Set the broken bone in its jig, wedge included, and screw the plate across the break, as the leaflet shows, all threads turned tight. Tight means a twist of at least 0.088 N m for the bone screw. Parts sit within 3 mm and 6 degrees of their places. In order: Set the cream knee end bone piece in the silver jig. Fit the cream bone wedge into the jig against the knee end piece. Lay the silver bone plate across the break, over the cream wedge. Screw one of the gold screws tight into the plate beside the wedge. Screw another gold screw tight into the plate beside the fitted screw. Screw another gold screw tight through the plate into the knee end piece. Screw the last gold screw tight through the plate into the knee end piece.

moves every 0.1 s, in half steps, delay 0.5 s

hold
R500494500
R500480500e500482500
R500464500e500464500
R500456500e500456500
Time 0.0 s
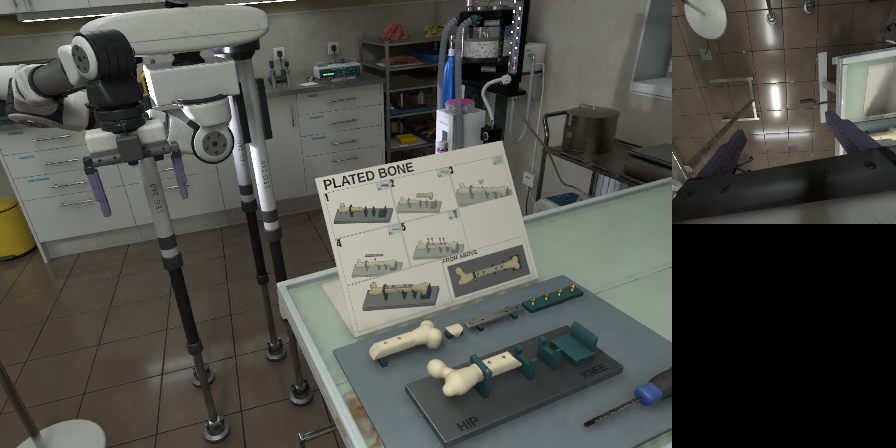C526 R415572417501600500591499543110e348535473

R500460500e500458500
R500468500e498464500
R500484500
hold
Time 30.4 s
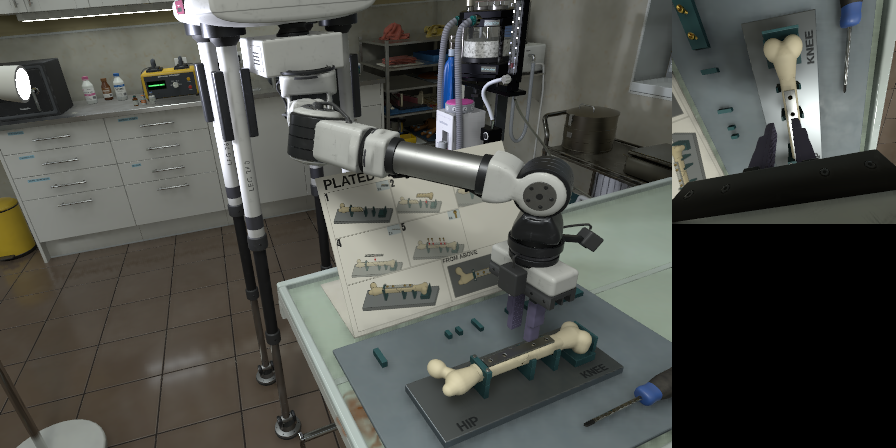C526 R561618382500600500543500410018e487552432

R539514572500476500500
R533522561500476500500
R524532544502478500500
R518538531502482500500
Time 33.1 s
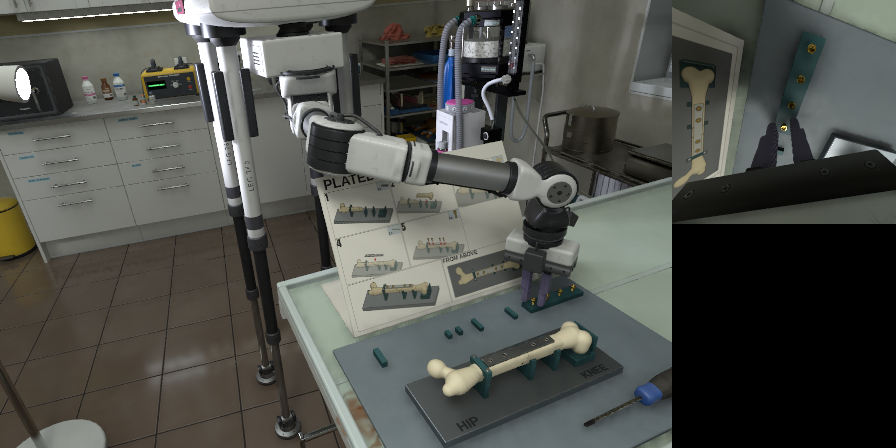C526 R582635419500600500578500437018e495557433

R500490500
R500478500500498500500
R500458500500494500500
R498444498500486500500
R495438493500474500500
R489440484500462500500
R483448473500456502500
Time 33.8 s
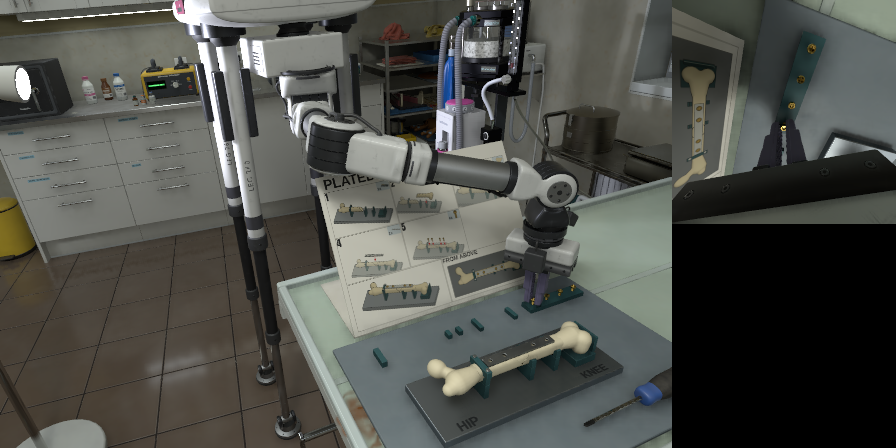C526 R582634419500600500578500437008e495557433

R477458463500456502500
R472472454500456500500
R464486445500454500500
R455494431500454500500
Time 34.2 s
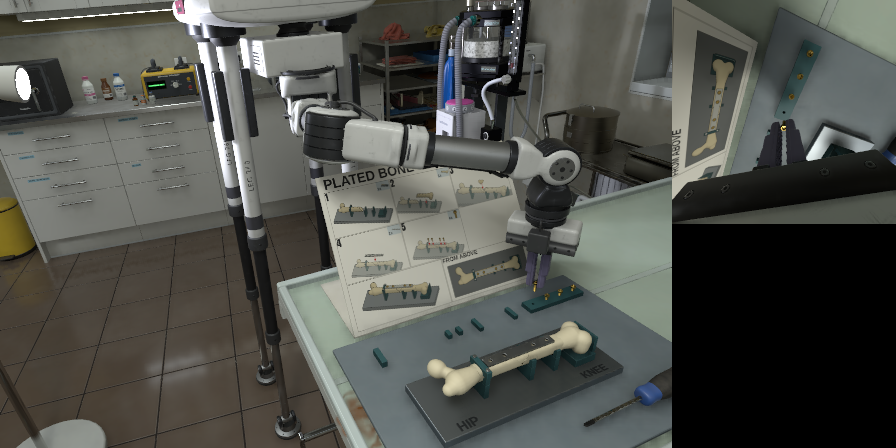C526 R582623418500600500584500446008e493551433

R449498420500454500500
R444500412500456500500
R444500412500456500500
R444500410498454500500
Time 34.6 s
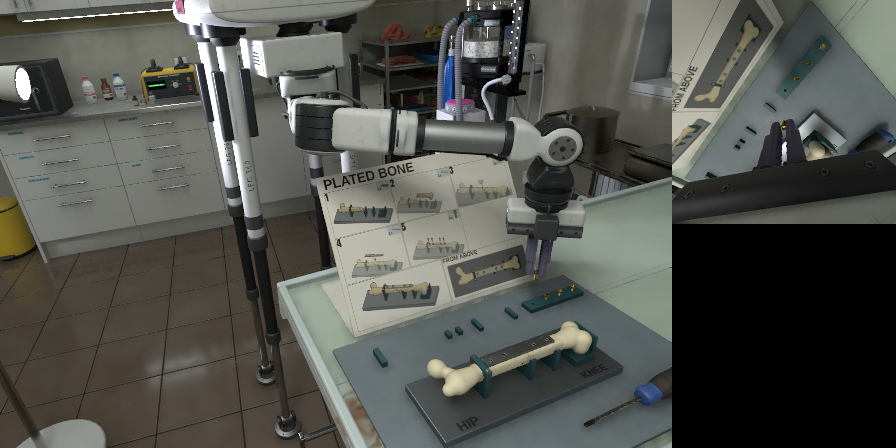C526 R577614411500600500597500476008e490548433

R446502414498454500500
R455506427500460502500
R466508443500466502500
R480510467498478500500
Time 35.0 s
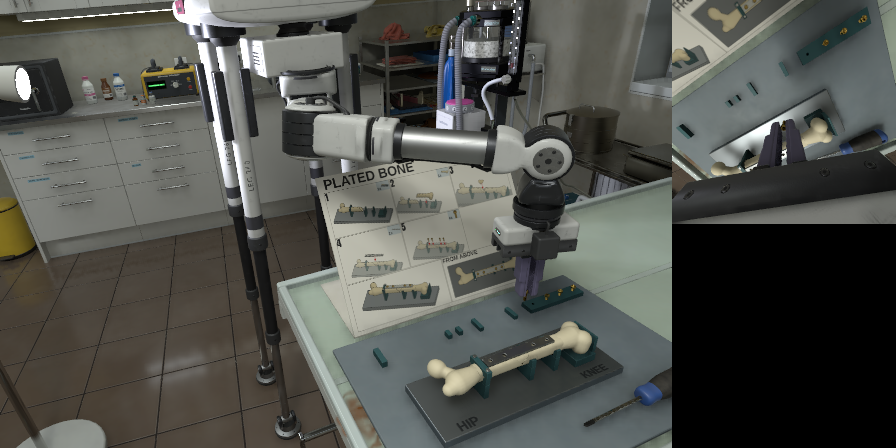C526 R564613392500600501599500513008e483551432

R492512487
R497510496
hold
hold
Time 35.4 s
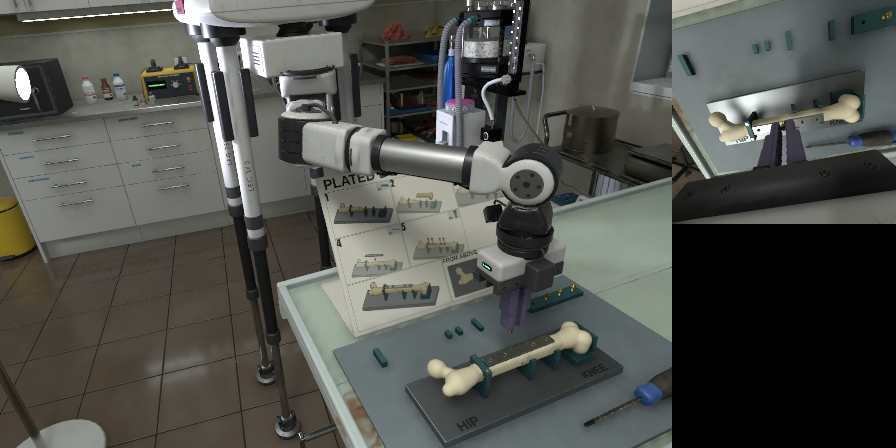C526 R554614377500600501592499540008e483553432

R500500502500498500500
hold
hold
hold
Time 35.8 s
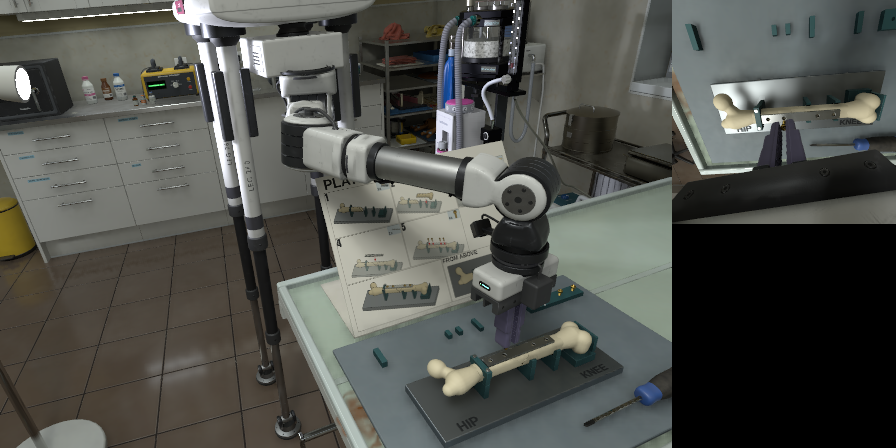C526 R552616372500600500587500549008e484554432

R500502500
R500506500
R500510500
R500510500
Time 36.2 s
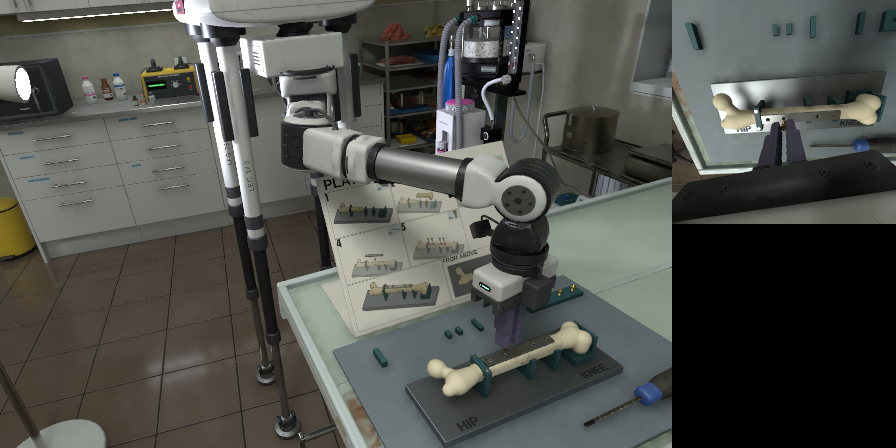C526 R552616373500600500587500550008e484554432

R500510500
R500508500
R500508500
R500508500
R500508500
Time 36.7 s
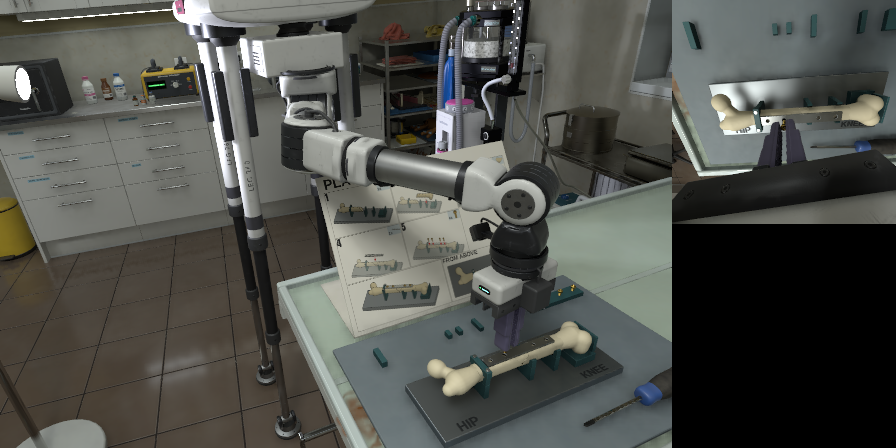C526 R552618373500600500587500550008e484555432

R500506500
R500506500
R500504500
R500504500
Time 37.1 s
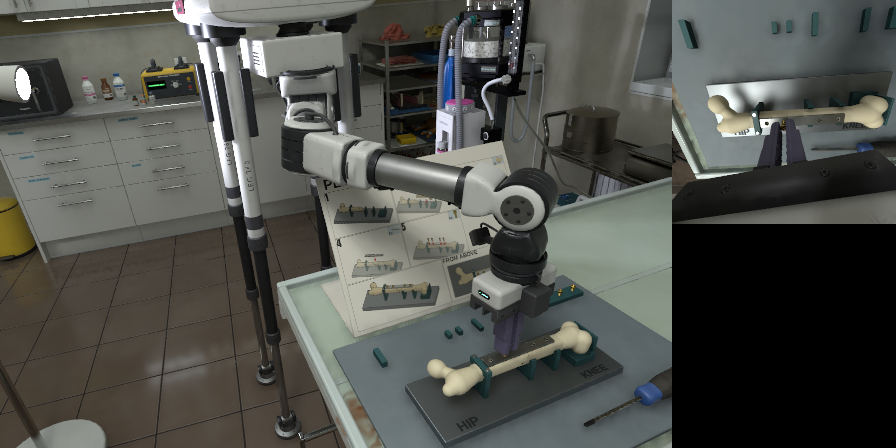C526 R551620373500600500587500550008e484556432

R500500500
hold
hold
hold
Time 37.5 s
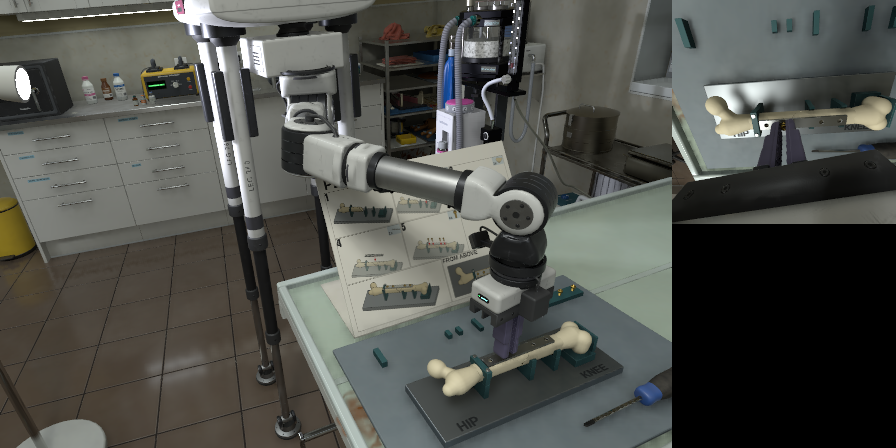C526 R551621373500600500587500550008e484556432

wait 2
R500500500502546500500
R500500500502594498500
R500500500500612498500
R500500500500612500500
R502500500500612500500
R502500500500612500500
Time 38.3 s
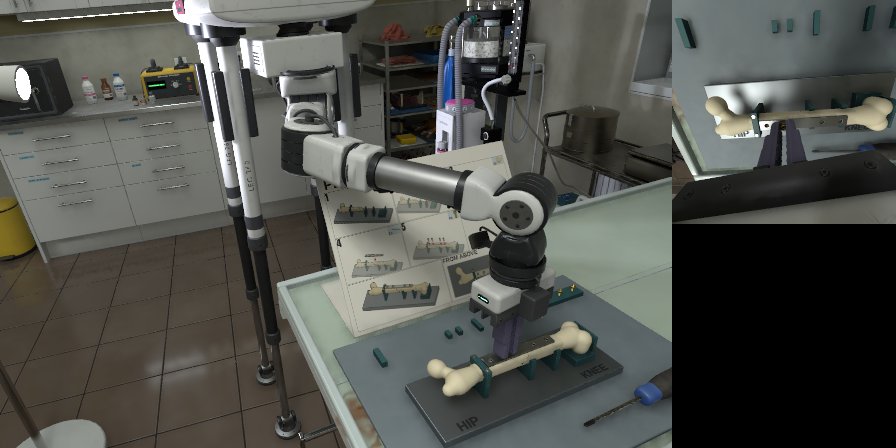C526 R551621373500600500589500546008e484556432

R502500500500614498500
R502500500498614498500
R502500500498612498500
R502500498500612500500
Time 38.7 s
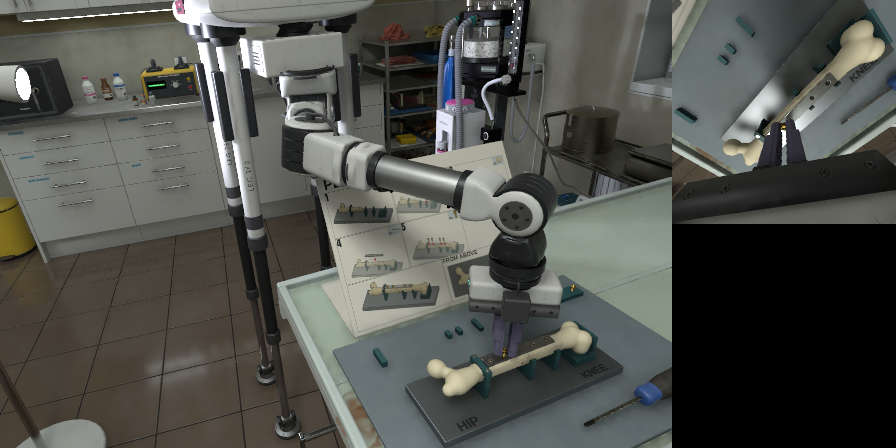C526 R551621373500600501594501467008e484556432

R502500498500614500500
R502500498498614500500
R502500498498612498500
R502500498498612498500
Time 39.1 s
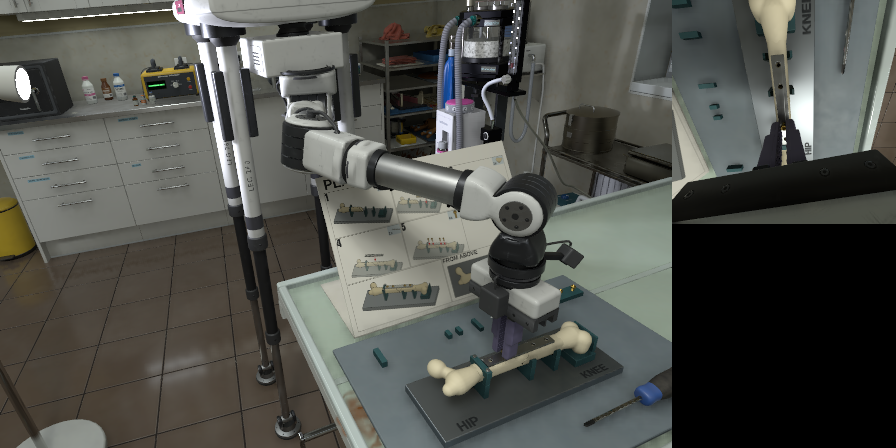C526 R551621373500600501539501408008e484555432

R502500498498614500500
R502500498498614500500
R502500498498612500500
R502500498498612500500
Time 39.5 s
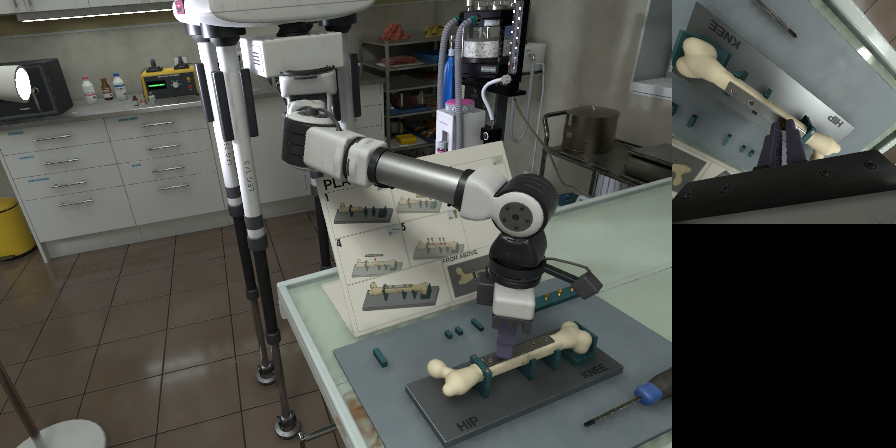C526 R551621373500600501457501410008e485554432

R500500498500614500500
R500500498500614500500
R500500498500614500500
R500500498500612500500
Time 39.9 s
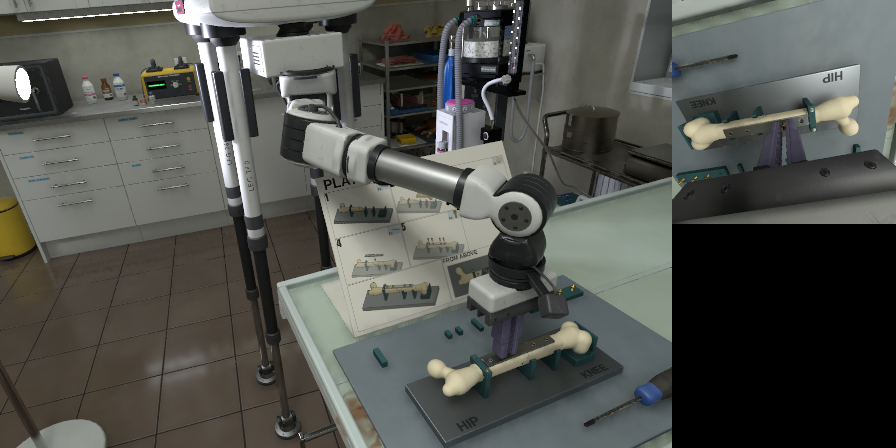C526 R551621373500600501404500471008e484552432

R500500498500612502500
R500500498500614502500
R500500498500614500500
R500500498498606500510
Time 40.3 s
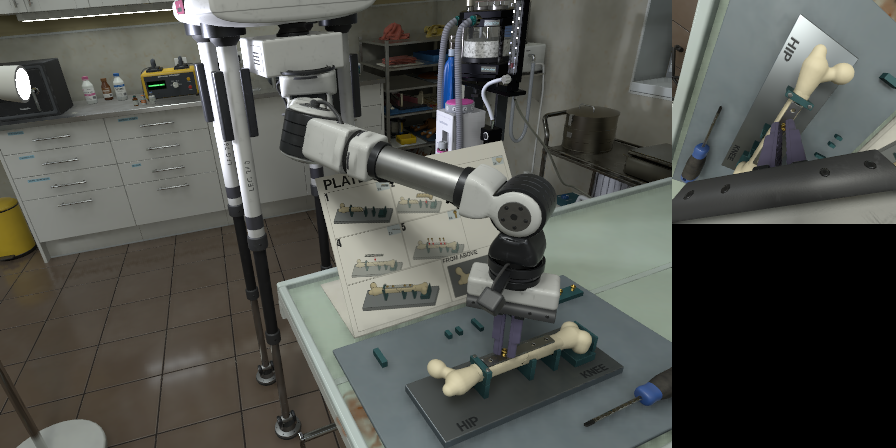C526 R551621373500600501415500552008e485551432

R500500498500566502505
R500500498500524502500
R500502500500504500500
hold
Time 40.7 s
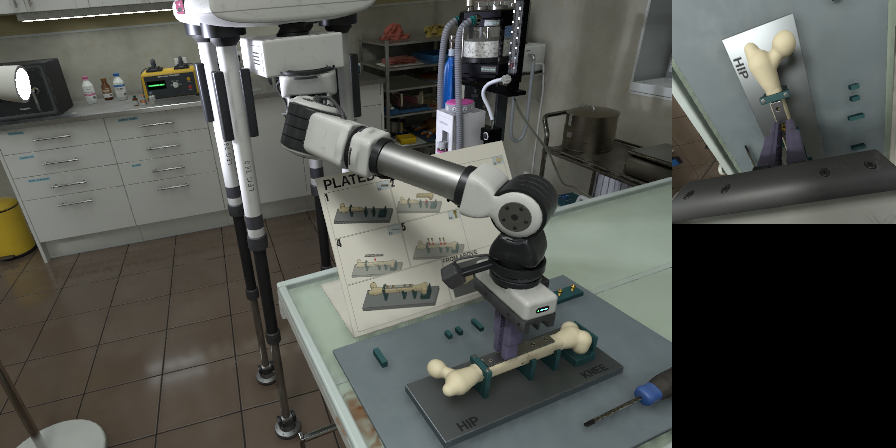C526 R552621373500600501482499598008e486549433

hold
R500500500500492500500
R500500500500454500500
R498500500500412500500
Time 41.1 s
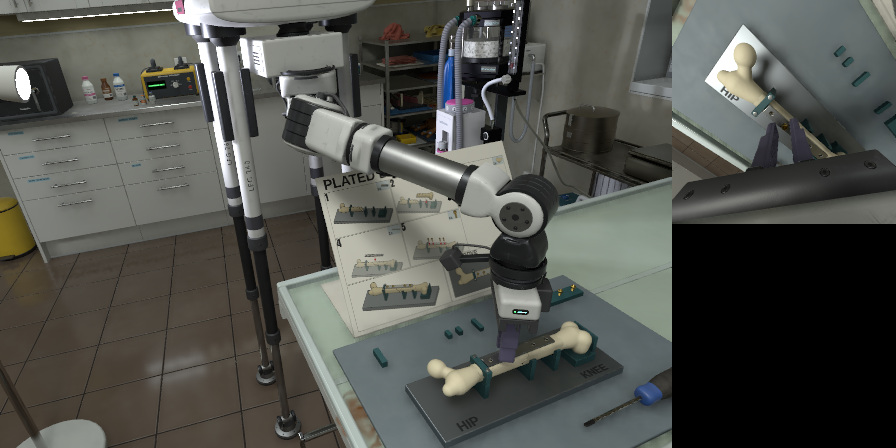C526 R552621372500600501522500598013e486547433

R498500500500390500500
R500500500500386500500
R502500500500388500500
R502500500500388500500
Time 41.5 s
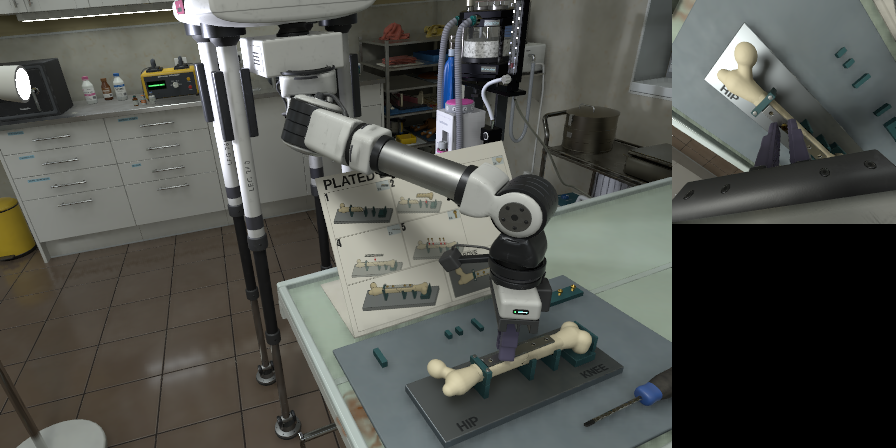C526 R552621373500600500516500599013e486547433

R500500500500386500500
R500500500500386500500
R500500500500388500500
R500500500500388500500
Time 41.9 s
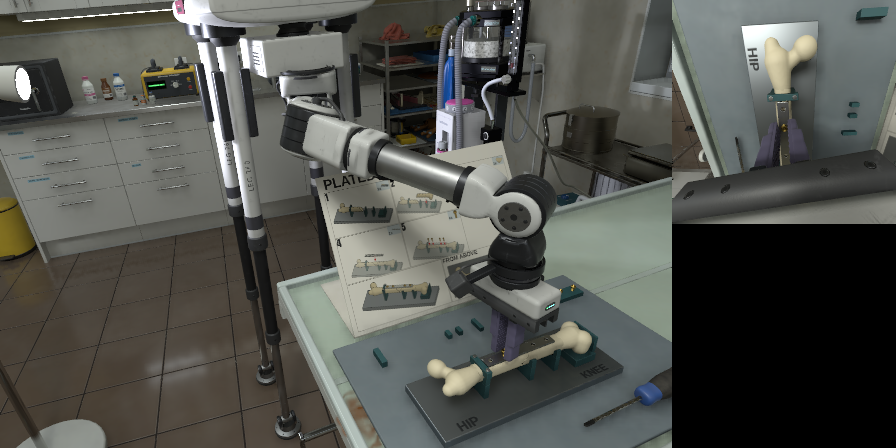C526 R551621373500600501440500580013e485549433

R500500500500386500500
R500500500500386500500
R500500500500388500500
R500500500500388500500
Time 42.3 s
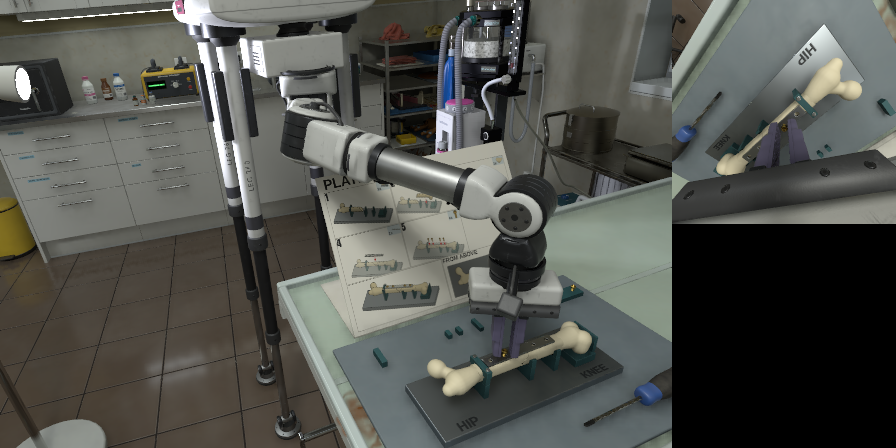C526 R551621373500600501400500509013e485551432

R500500500500386500500
R500500500500386500500
R500500500500388500500
R500500500500388500500
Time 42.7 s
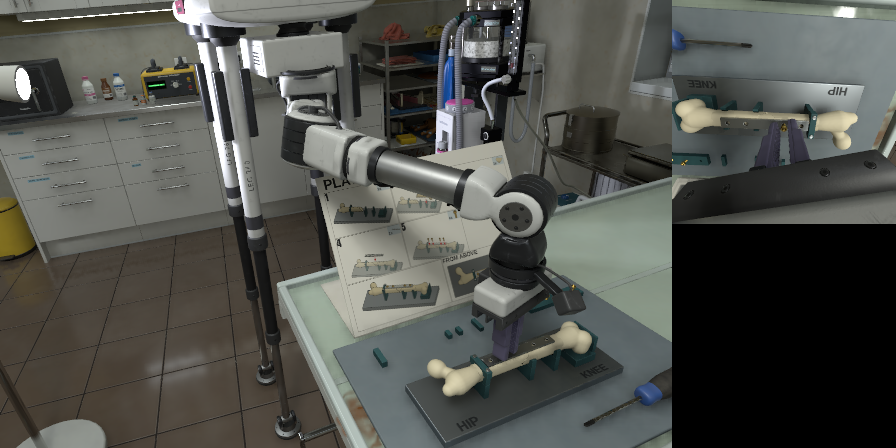C526 R551621373500600501426500432013e485553432

R500500500500386500500
R500500500500386500500
R500500500500388500500
R500500500500388500500
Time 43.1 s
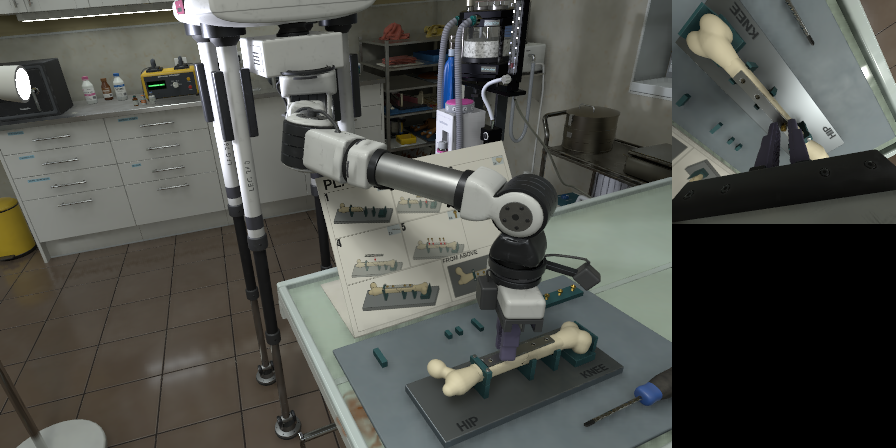C526 R551621373500600501501501400013e484554432

R500500500500388502500
R500500500500386502500
R500500500500386500500
R500500500500394500500
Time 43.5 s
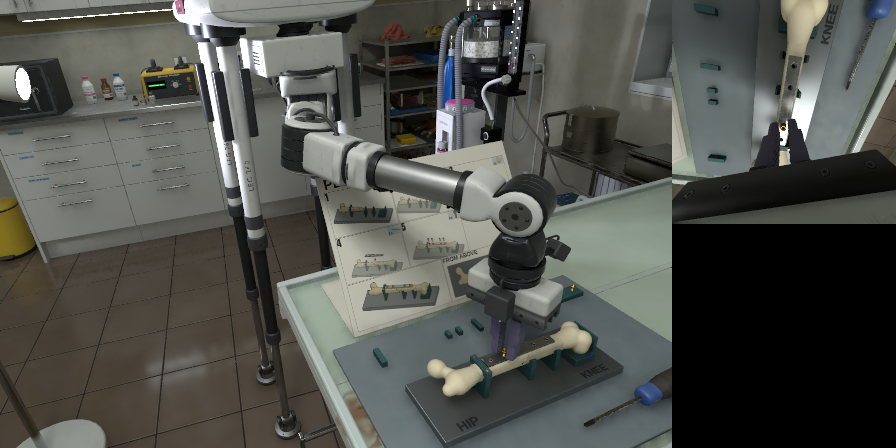C526 R551621373500600500575500434013e484556432

R500500500500434500500
R500500500500476500500
hold
R500500500
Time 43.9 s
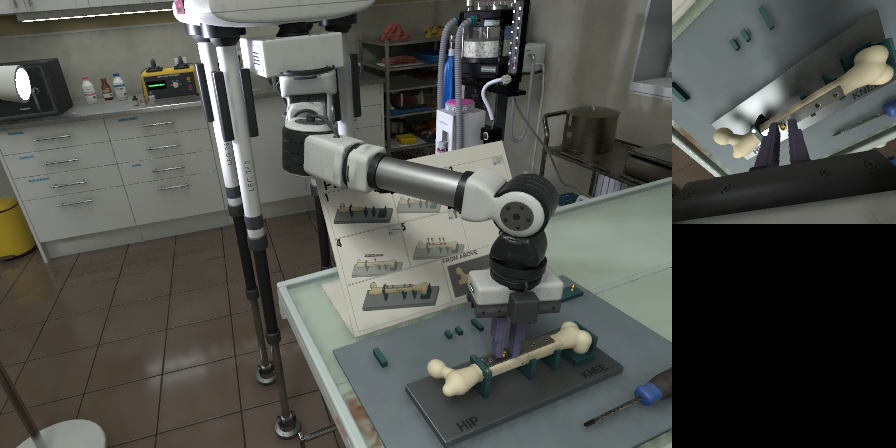C526 R552621373500600500599500512013e484557432

hold
hold
R500500500500500500487
hold
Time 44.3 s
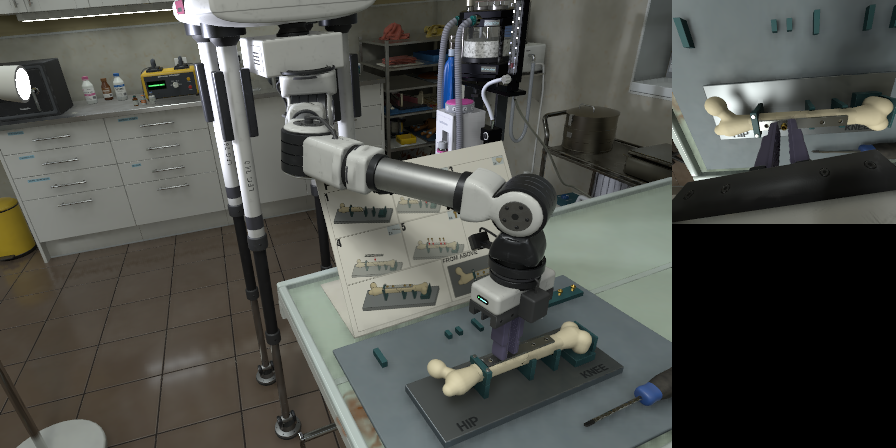C526 R551621373500600500587500550013e483557432

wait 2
R500500500500508500500
R500500500500546500500
R500500500500588500500
R500500500500608500500
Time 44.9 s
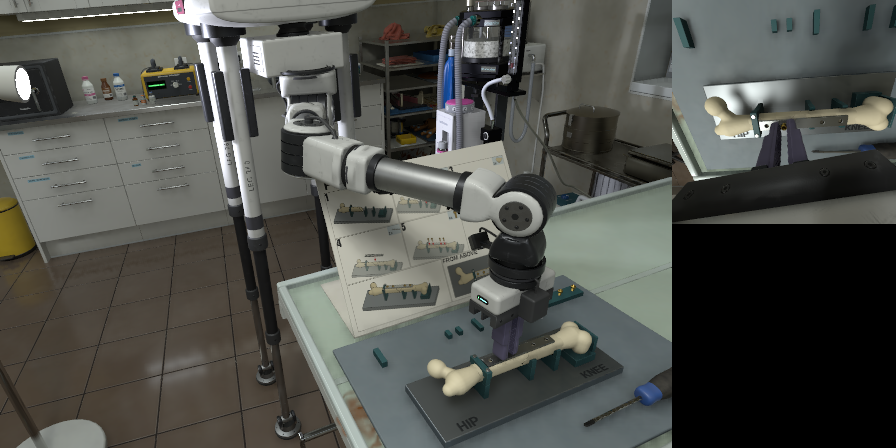C526 R551621373500600500587500549008e483557432

R500500502500612500500
R500500502500614500500
R500500502500614498500
R500500500500612498500
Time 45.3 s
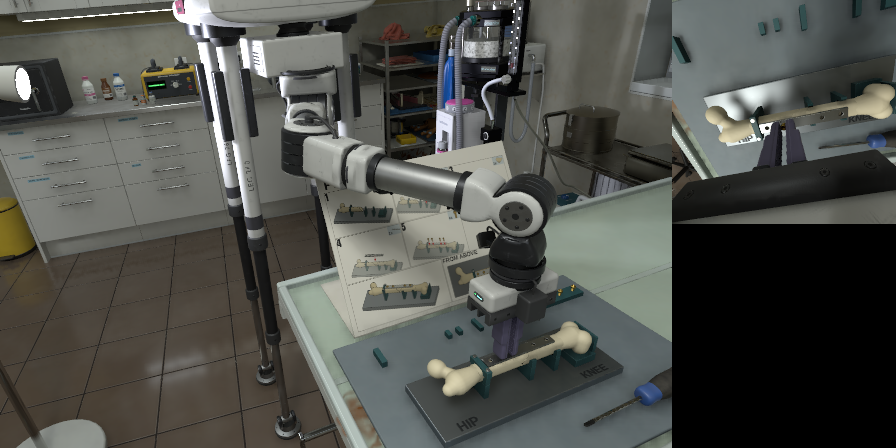C526 R551621373500600500596500528008e484557432

R502500500500612500500
R502500500500614500500
R502500500498614500500
R502500500498612498500
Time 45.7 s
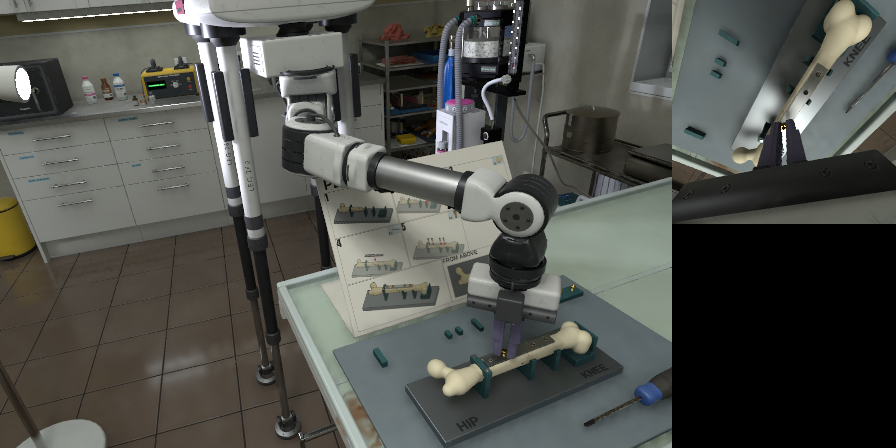C526 R551621373499600501585501448008e484556432

R502500500498612498500
R502500500498614500500
R502500500498614500500
R502500498498612500500
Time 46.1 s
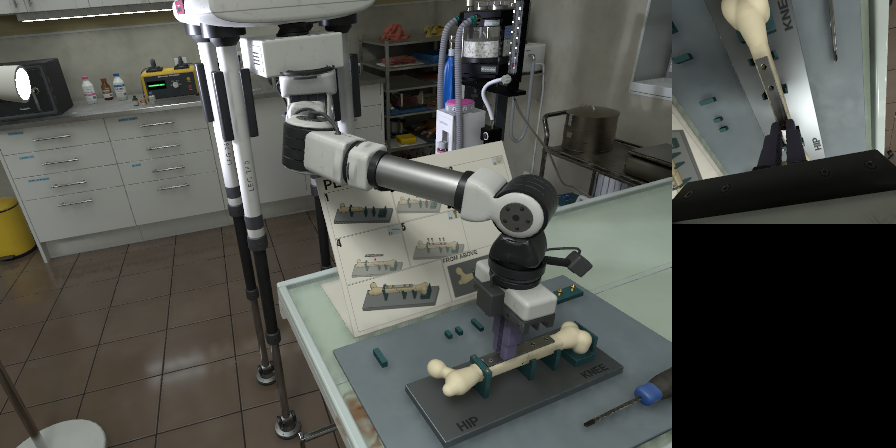C526 R551621373499600501518501402008e484555432

R502500498500612500500
R502500498498614500500
R502500498498614500500
R500500498498612500500
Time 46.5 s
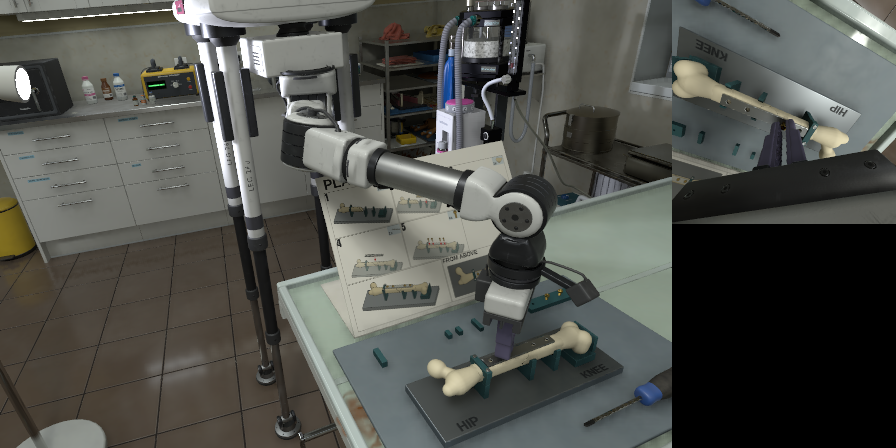C526 R551621373499600501439500421008e484554432

R500500498498612500500e502486502
R500500498498614500500
R500500498500614500500
R500500498500612500500
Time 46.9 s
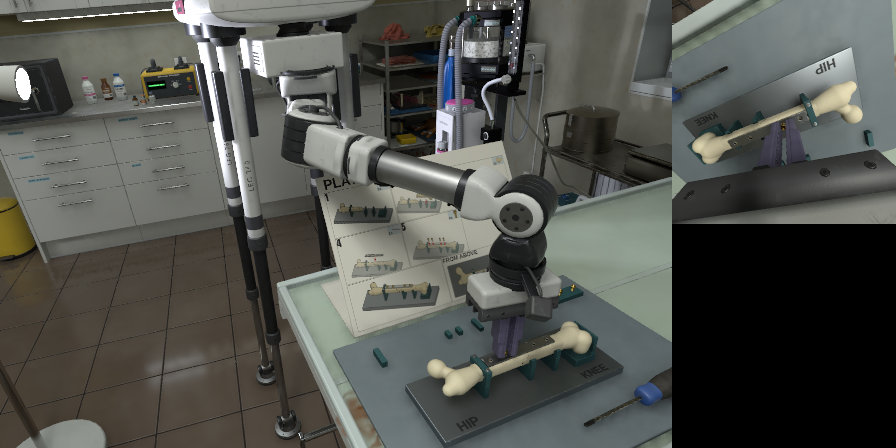C526 R551621373500600501400500492008e485553432

R498500498500612502500
R498500498500614502500
R498500500500606500510
R498500500498566500505
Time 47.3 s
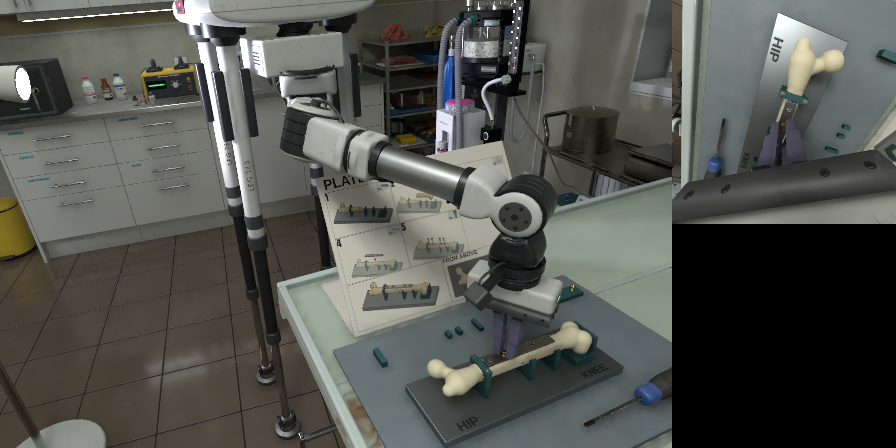C526 R552621373500600501427500569008e485550432

R498500500500524502500
hold
R500500500500500500500
R500500500
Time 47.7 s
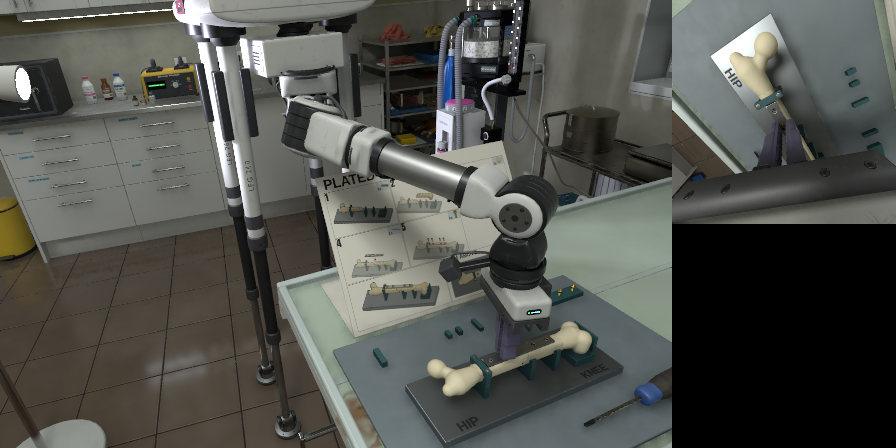C526 R552621373501600501511499599008e486548433

R500500500500492500500
R500500500500452500500
R500500500500412500500
R500500500500392500500
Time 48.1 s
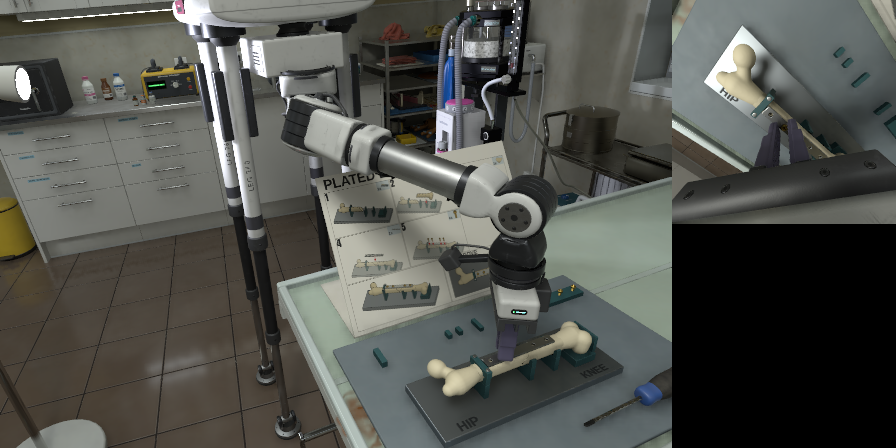C526 R551621373500600501522499598013e486548433

R500500500500388500500
R500500500500386500500
R500500500500386500500
R500500500500388500500
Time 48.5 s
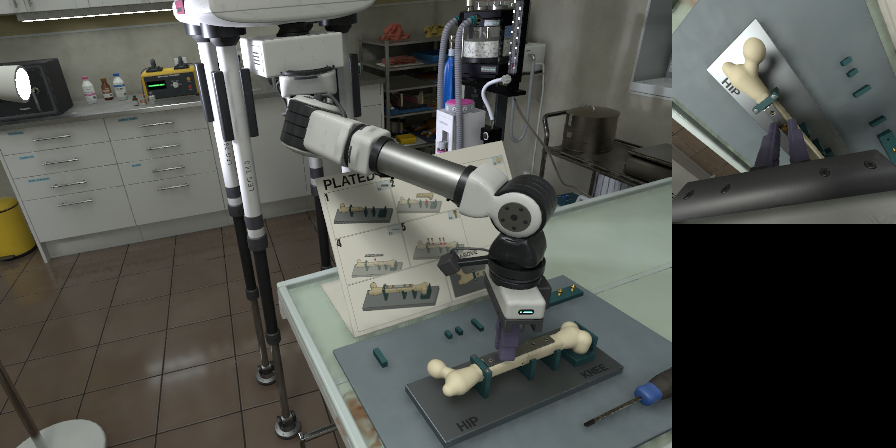C526 R551621373500600500498500600013e486548433

R500500500500388500500
R502500500500386500500
R500500500500386500500
R500500500500388500500
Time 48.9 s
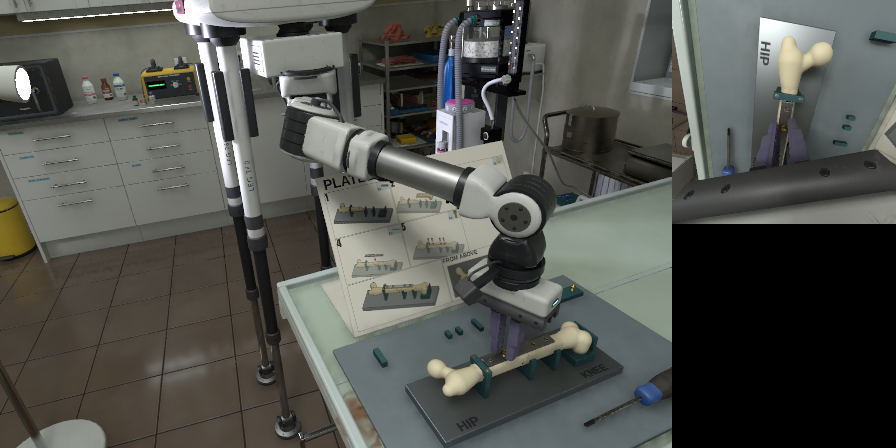C526 R551621373500600500418500558013e485550432

R500500500500388500500
R500500500500386500500
R500500500500386500500
R500500500500388500500
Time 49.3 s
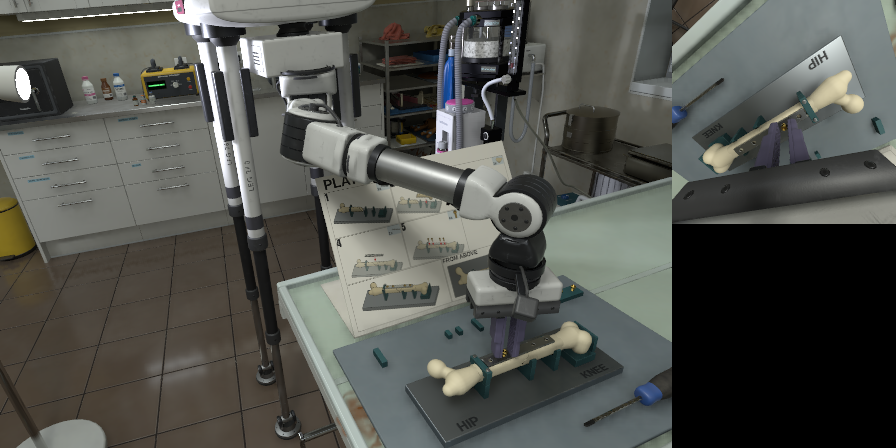C526 R551621373500600501402500478013e484552432

R500500500500388500500
R500500500500386500500
R500500500500386500500
R500500500500388500500
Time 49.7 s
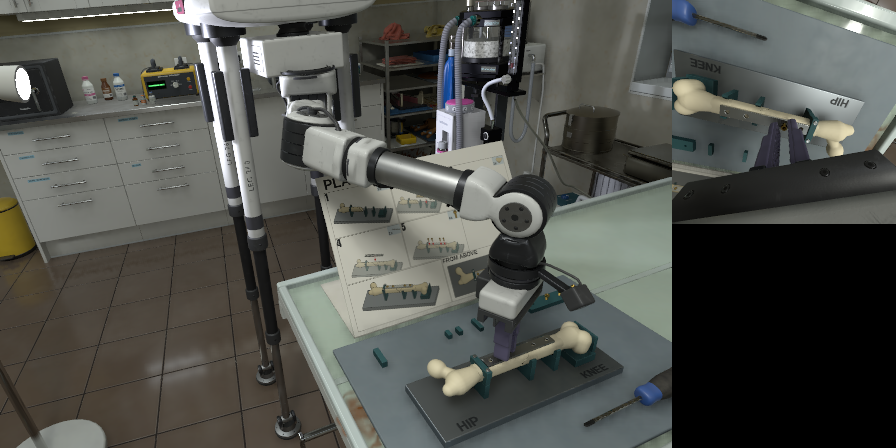C526 R551621373500600501442501418013e484553432

R500500500500388500500
R500500500500386502500
R500500500500386502500
R502500500500388500500
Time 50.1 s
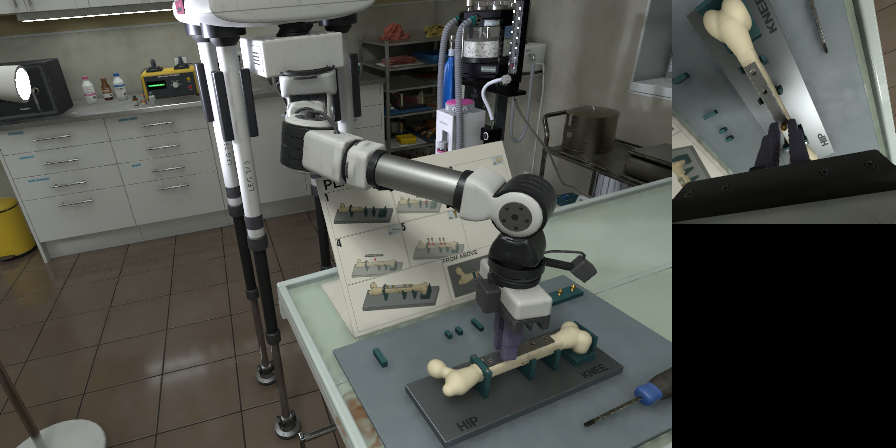C526 R551621373500600500522500402013e484555432

R500500500502388500500
R500500500502386500500
R500500500500394500500
R500500500500434500500
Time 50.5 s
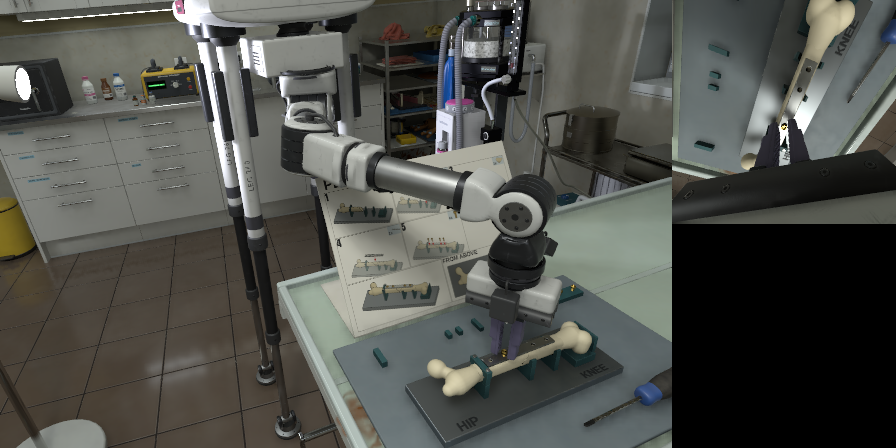C526 R551621373500600500587501451013e484556432

R500500500500476500500
hold
hold
R500500500500500500487
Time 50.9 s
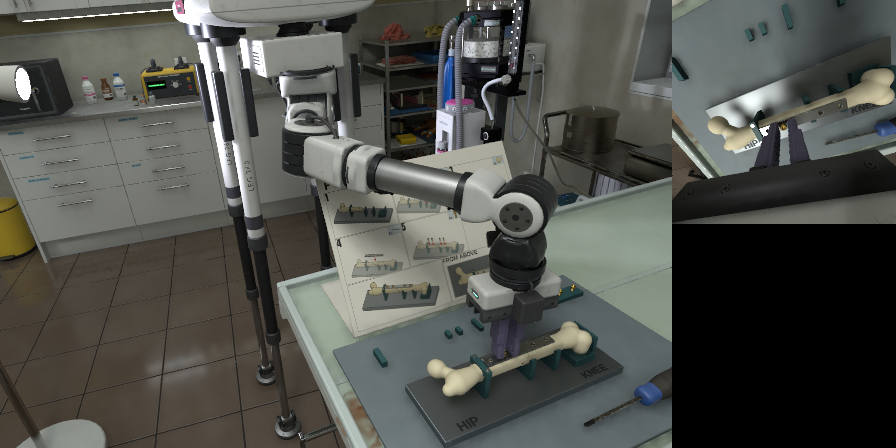C526 R551621373500600501595500532013e484557432

hold
hold
hold
hold
R500500500
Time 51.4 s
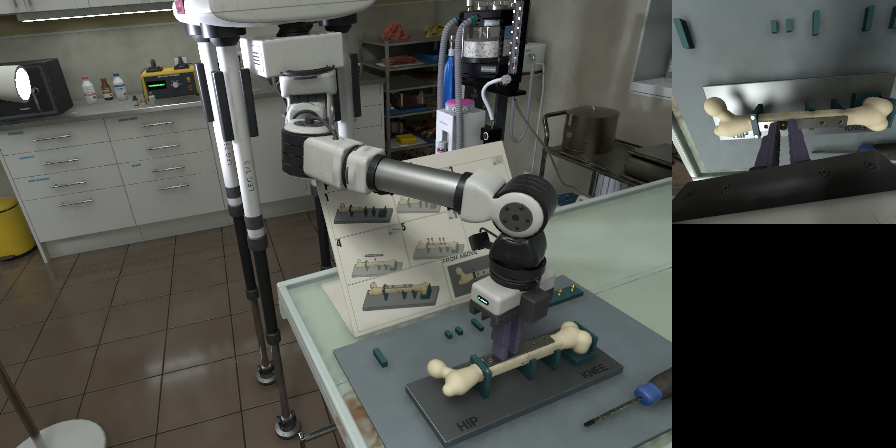C526 R551621373500600501587500550013e484557432

R500500500500508500500
R500500500500548500500
R500500500500588500500
R500500500500608500500
R500500500500612500500
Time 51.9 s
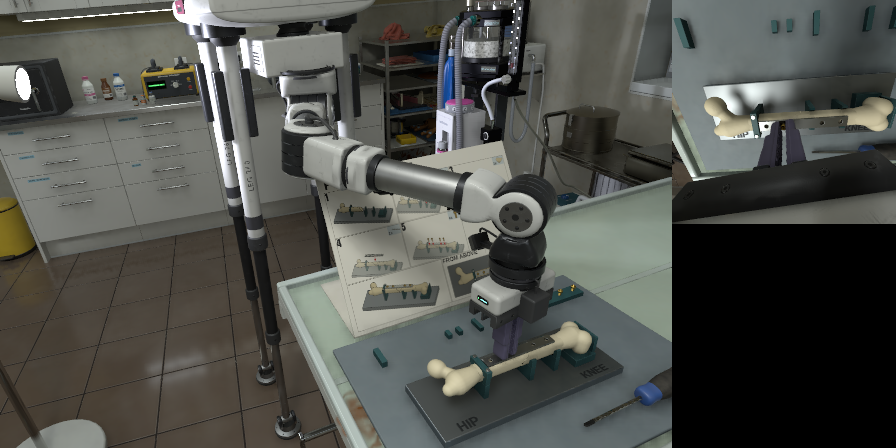C526 R551621373500600501587500550007e484557432

R500500500500614500500
R500500500500614500500
R500500500498612500500
R500500500498612500500
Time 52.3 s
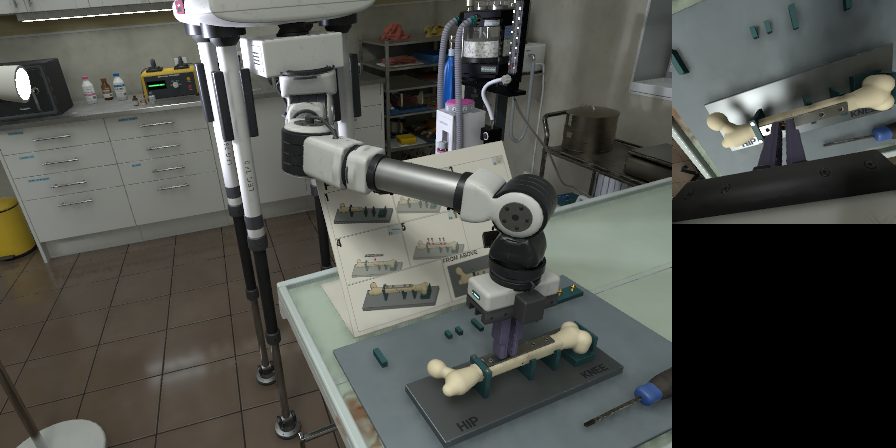C526 R551621373500600501598500518007e484557432

R500500500500614500500
R502502500500614500500
R502502500500612500500
R502502500498612500500
